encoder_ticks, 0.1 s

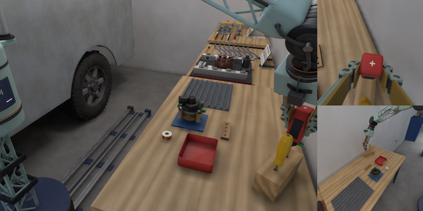R joints 2 75 39 33 57 -80, 1198 123 195, 24 45 -86, 89 -46 0, 41. Torso joints 333. Base. Camera 985 -551 568, -28 83 -49, 94 33 2
2066,2896,2489,2423,2696,1134,41,333,0,0,2048

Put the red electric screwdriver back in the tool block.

2066,2906,2494,2430,2680,1123,32,333,0,0,2048
